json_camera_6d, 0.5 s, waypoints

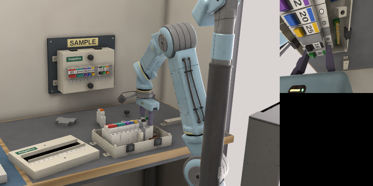R 13 98 1565, -4 96 29, -53 -27 80, 44. Base. Camera 621, 4 -96 -28
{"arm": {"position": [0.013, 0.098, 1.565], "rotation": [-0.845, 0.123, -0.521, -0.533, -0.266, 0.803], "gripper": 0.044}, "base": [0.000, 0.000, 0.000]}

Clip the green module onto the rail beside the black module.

{"arm": {"position": [0.012, 0.116, 1.571], "rotation": [-0.845, 0.122, -0.521, -0.533, -0.265, 0.803], "gripper": 0.034}, "base": [0.000, 0.000, 0.000]}
